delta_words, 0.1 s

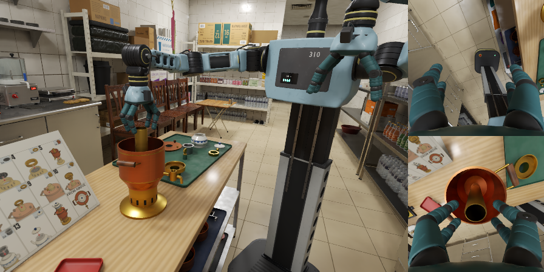R -199 208 715, 2 100 -1, 66 -1 76, 58, tips 19 -37 131, 19 37 131, -19 37 131, -19 -37 131. L 327 46 531, 0 100 0, -72 0 69, 112, tips 19 66 131, 19 -66 131, -19 -66 131, -19 66 131. Base. Camera 510, 1 31 95, 100 -5 0

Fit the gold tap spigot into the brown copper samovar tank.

R right 6 up 40 away 26 cw 10 tipleft 1 open 1t500499501i500501500m500501500r500500500 L right 0 tipaway 0 B500500500
